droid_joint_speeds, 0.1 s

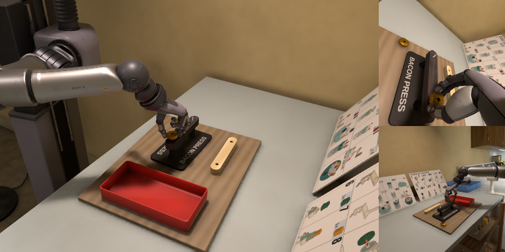R joints 150 75 39 106 -65 -59 -18, 472 -255 94, -2 -1 -100, 76 65 -2, 22, tips 13 22 104, 20 55 105, 5 58 105, -9 36 46. Torso joints 666. Base. Camera 682 -907 559, -20 81 -54, 97 26 3

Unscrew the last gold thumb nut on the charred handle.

[-0.78, -0.65, 0.38, -1.06, 1.07, -1.14, -2.42, 0.91, 0.000, 0.000, 0.000, 0.000, 0.000, 0.000, 0.000, 0.000, 0.000, 0.000, 0.000, 0.000, 0.000, 0.000, 0.000, 0.00]
